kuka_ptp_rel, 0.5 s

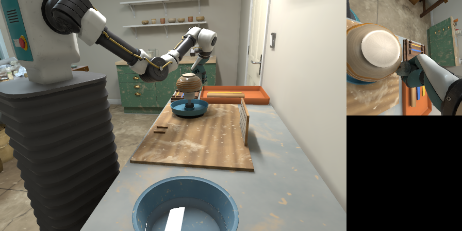R joints 43 18 76 37 -103 -81, 574 -327 159, 19 -28 -94, 20 95 -24, 0, tips 15 47 121, 23 58 125, 4 57 125, -12 53 121, -27 55 109. Torso joints 449. Base. Camera -405 -890 412, 73 58 -36, 60 -80 -5

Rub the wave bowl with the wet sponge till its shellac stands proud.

PTP_REL {A1 -0.71, A2 2.09, A3 -2.85, A4 0.94, A5 0.99, A6 3.37}
